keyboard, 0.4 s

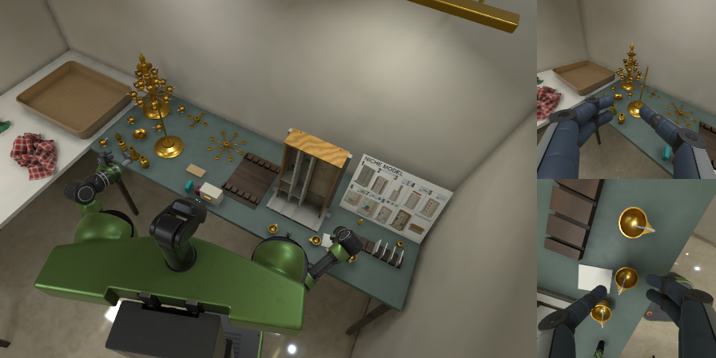R 388 1400 583, 0 100 -1, 0 -1 -100, 52, tips 0 -36 146, 12 34 146, -12 34 147. L -512 1054 797, -12 35 93, 99 1 13, 34, tips 0 26 145, 12 -25 147, -12 -25 146. Base. Camera 2276, 5 83 56, 100 -6 0

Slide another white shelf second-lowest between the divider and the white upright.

R> d1 f7 L> x1
